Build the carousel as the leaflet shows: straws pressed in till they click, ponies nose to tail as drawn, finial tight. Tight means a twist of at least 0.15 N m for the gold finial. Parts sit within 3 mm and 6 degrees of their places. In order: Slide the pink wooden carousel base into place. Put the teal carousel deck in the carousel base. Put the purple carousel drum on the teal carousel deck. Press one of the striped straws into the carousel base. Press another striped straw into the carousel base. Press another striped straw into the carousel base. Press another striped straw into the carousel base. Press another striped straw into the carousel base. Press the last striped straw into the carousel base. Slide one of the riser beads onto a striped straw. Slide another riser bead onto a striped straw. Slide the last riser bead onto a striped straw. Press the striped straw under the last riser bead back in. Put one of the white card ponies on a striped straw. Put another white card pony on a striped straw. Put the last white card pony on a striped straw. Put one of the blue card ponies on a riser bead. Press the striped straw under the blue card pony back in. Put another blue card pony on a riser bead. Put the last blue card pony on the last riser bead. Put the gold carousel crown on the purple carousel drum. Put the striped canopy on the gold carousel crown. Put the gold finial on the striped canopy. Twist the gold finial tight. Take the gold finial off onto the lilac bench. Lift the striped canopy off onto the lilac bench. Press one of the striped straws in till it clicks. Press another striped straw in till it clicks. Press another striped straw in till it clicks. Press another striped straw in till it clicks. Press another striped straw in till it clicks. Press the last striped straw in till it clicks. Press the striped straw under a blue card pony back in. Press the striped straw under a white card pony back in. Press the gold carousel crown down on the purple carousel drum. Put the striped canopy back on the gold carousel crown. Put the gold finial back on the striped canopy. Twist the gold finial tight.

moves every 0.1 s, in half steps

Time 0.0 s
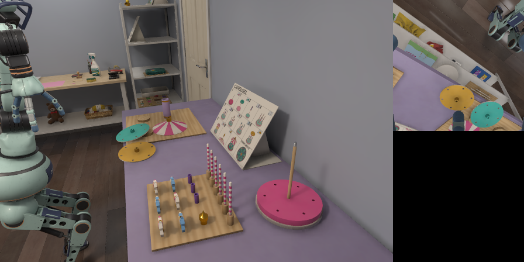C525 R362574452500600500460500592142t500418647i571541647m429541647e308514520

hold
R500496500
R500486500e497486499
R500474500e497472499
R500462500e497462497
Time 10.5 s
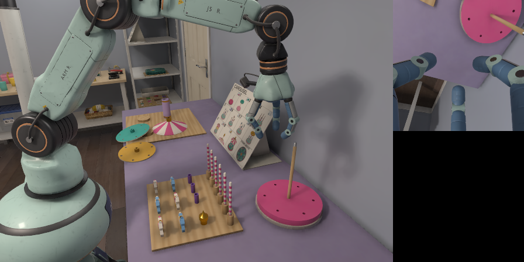C525 R549569399510599501599490509045t500464647i524514647m476514647e456492405

R586540584507566495500t500506499i498499499m502499499
R583540581507560495500t500506498i490494496m510494496
R572536570507550495500t500505500i499500500m501500500
R559530556507540495500t500504501
R541522537505526496500
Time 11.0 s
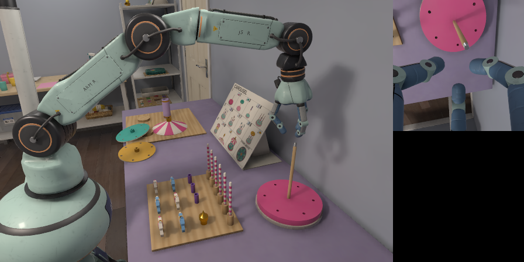C525 R568579418513599501592488462034t500473647i521512646m479512646e472510412

R524512522504514498500
R511504511502506499500t500501500i501500500
Ri501500500m499500500
hold
hold
hold
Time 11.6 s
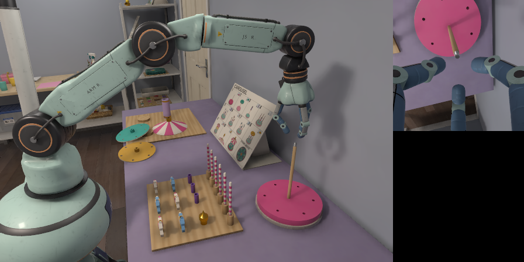C525 R570580420514599501590488459036t500474647i522513647m478513647e475514413

R503512503
R504526505
R505544507
R505558507
R502568506
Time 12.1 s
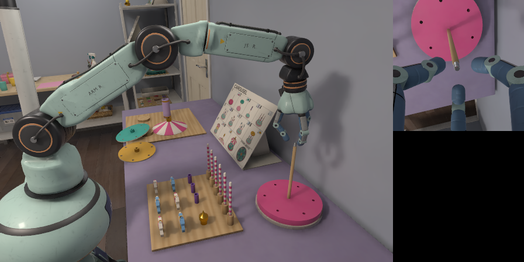C525 R571587421513599501590488459036t500474647i522513647m478513647e477517414

R501566502
R500548500
R500534500
R500516500
hold
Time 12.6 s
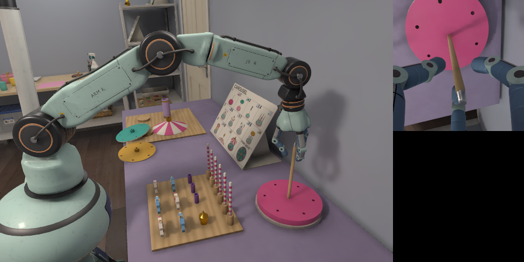C525 R571600422513599501590488459036t500474647i522513647m478513647e478520414

hold
Rt500506500i496497500m505497500
hold
Ri495497500
Rt500506500i495498500m505497500
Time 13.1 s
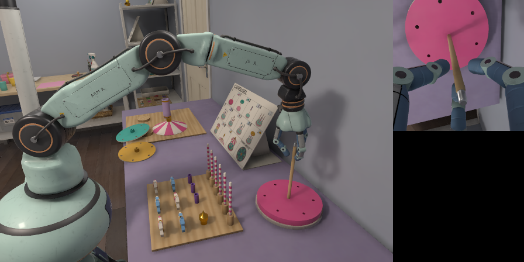C525 R571600422514599501590488459025t500480647i518510647m482510647e478520414

Rt500505500i495498500m505497500
Rt500505500i495497500m505497500
Rt500506500i495497500m505497500
Rt500505500i495497500m505497500
Rt500505500i495497500m505497500
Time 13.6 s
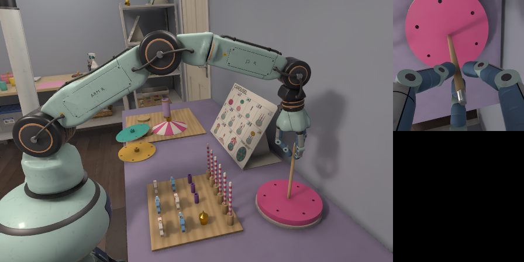C525 R571600422514599501590488459010t500488647i511507647m489507647e478520414

Rt500503498i496498498m504498498
Rt500506496i492496495m508495494
Ri494496495
Rt500506497i494496496m508495495
Rt500509495i491495494m511493493
Rt500511494i488493493m514491491
R501494502t500512494i488493492m515491491
R499490503i488493492m515491490
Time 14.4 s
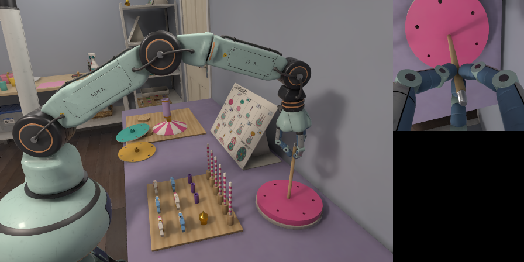C525 R571600422513599501590488459005t500489646i508505645m490506646e478520414

R498486501t500513493i487492491m516490489
R500482500t500514492i485491490m519489487
R500486500t500515491i483491488m520488485
Rt500516491m521488485
Rt500515491i483493489
hold
Rt500518489i480492486m523486482
R498490501t500522486i476489482m528483477
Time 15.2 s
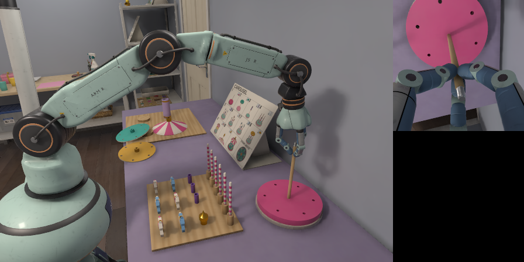C525 R571599422513599501590488459004t500490646i508503645m490505646e478519414

R498486501i475489481m529483476
R498484501
R497480499
R497482499
Rm529482475
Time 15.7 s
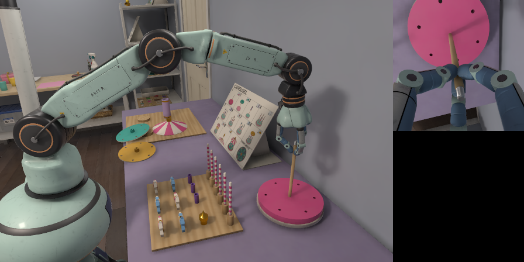C525 R572597422513599501590488459003t500491645i507503644m490506646e478519414

hold
R497480499
hold
Ri476491482m530481474
hold
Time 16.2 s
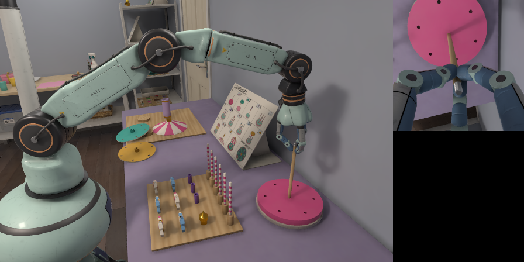C525 R572596422514599501590488459002t500491645i506502644m491508646e478518414

R496492500t500522486i478492484m528478474
R490490497
R485490495
R481490495
R476492495t499521486i478493484m528477473
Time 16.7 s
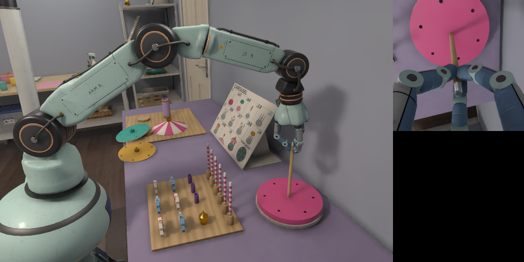C525 R569595421514599501590488459002t500491645i506503644m491508646e476515414

R473494492
R470496491
R468500491t499521486i478493484m526476474
R468504491
R468508491
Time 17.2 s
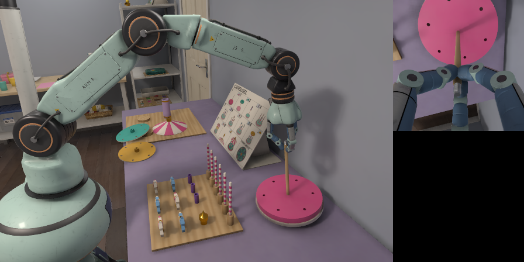C525 R563593420515599501590487459002t500492645i506503644m491508646e471508414

R475516493i478494485m526475474
R483522494
R488528496i477486480m527480477
R490530496500502504500
R490530496
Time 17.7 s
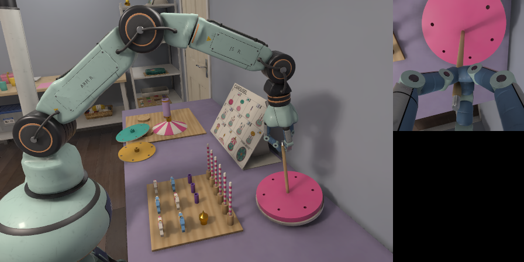C525 R561595419515599501590487458000t500496642i504501642m503510641e469506413

R492518497t500516489i479489483m514480484
Ri478489483
Rt500492504i507506505m489493507
Rm489492507
Rm490491506
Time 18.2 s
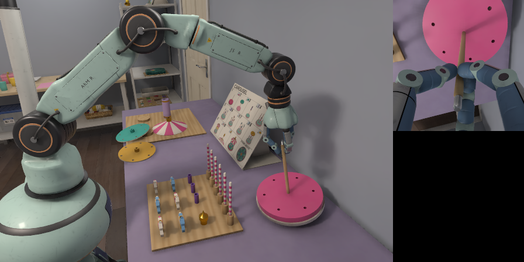C525 R561596419515599501590487458007t500489646i511504645m503512645e469506413

R495518498t500506497i493499497m498487497
Rt500517491i478490486m512482486
R493512499t500524484i462477471m525483474
R497504499t500521486i470482476m523484478
Ri472485478m523485479
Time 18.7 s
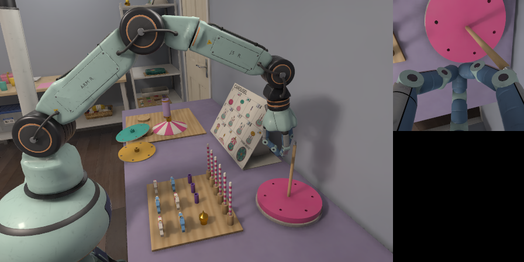C525 R560598418514599501590488458000t500492644i509503645m499502643e470507413

R503504501t500520487
Rt500500502i498501502m497500503
hold
Rt500495502i504504501m492503503
R498504505497500499500t500485500i514509499m480511501
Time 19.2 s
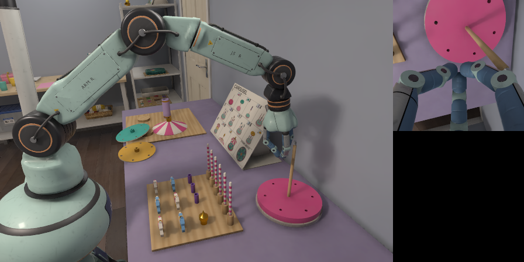C525 R561598419514599501590488458004t500489647i510505647m494504646e470507413

R496508510492502497500t500481499i519511499m478512500
R491516521485506495500t500481500i516510500m480511500
R484524530478508494500t500488500
R483534537472508490500
R486540540469510487500
